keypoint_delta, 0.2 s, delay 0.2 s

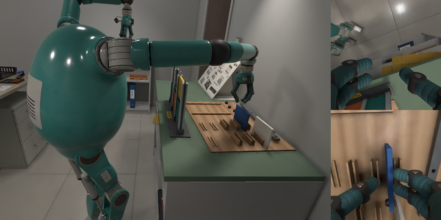R 407 336 957, 5 100 2, 99 -5 14, 19, tips 0 -18 145, 12 18 146, -12 18 146. L -228 123 1303, -1 100 1, 33 0 94, 35, tips 0 27 145, 12 -26 147, -12 -26 147. Base. Camera 482, 3 40 92, 100 -6 0

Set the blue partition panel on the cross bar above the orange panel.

R507515502497501500506500501t500500499i500501500m500500500 L500500500501500504498500495t500500500i500499500m500500500 B500500500
